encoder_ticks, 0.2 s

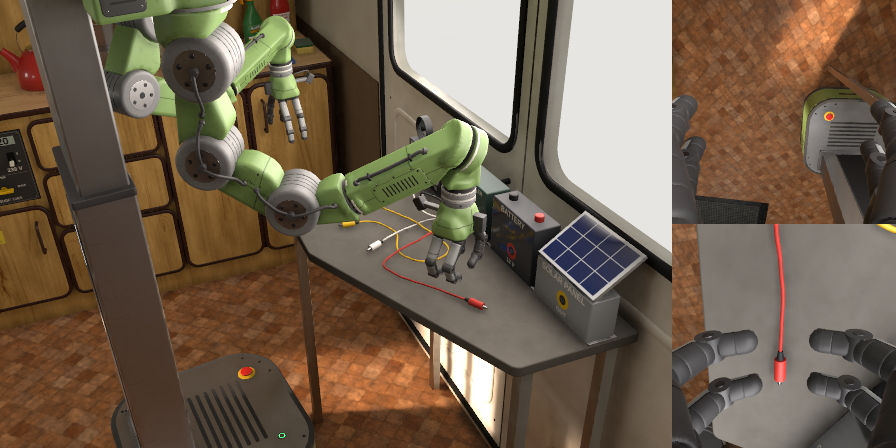R joints 33 -5 49 73 109 161 50, 428 -427 57, 0 0 -100, 90 43 0, 34, tips 19 -25 131, 18 25 131, -18 25 131, -18 -25 131. L joints 24 -32 85 58 58 -145 124, 415 345 74, 0 0 -100, 0 -100 0, 126, tips 18 74 147, 18 -74 147, -18 -74 147, -18 74 147. Torso joints 638. Base. Camera -199 -1297 802, 35 78 -51, 90 -44 -6
2428,1989,2610,2881,3283,3879,2614,34,19,-25,131,18,25,131,-18,25,131,-18,-25,131,2320,1687,3011,2712,2704,400,3456,126,18,74,147,18,-74,147,-18,-74,147,-18,74,147,638,0,0,2048

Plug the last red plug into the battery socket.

2435,1990,2610,2879,3280,3883,2619,34,19,-25,130,18,25,130,-18,25,130,-18,-25,130,2320,1688,3010,2712,2704,400,3456,126,18,74,147,18,-74,147,-18,-74,147,-18,74,147,638,0,0,2048
